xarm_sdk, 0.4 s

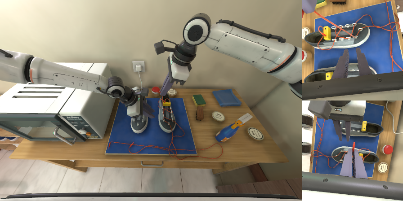R 493 -55 275, 10 25 -96, 99 -2 10, 4. L 467 -3 139, 15 -50 -85, -99 -4 -15, 22. Base. Head 0 49. Camera 148 0 609, 66 0 -75, 0 -100 0
right.set_servo_cartesian([493.3, -54.7, 275.2, 174.2, -14.3, 90.5])
right.set_gripper_position(29)
left.set_servo_cartesian([467.3, -2.8, 138.5, -170.0, -30.0, -92.9])
left.set_gripper_position(143)
base.move(0.0, 0.0, 0.0)
head.move(0.1, 48.7)

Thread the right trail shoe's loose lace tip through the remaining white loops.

right.set_servo_cartesian([507.5, -49.6, 370.2, 160.9, -15.6, 92.4])
right.set_gripper_position(2)
left.set_servo_cartesian([467.1, -2.9, 138.6, -170.0, -29.9, -92.9])
base.move(-0.2, 0.1, 0.0)
head.move(0.0, 48.6)
